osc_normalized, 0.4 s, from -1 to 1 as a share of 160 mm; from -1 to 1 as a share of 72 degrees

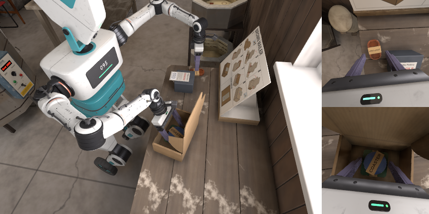R 517 -31 796, 45 1 -89, 1 -100 0, 105. L 437 451 835, 0 0 -100, 37 -93 0, 75. Base. Camera 721 -473 1634, -33 52 -79, 89 45 -7

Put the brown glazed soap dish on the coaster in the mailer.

[-0.009, -0.010, 0.308, 0.000, 0.000, 0.000, -0.64, 0.030, 0.013, -0.027, 0.000, 0.000, 0.052, -0.32, 0.000, 0.000, 0.000]
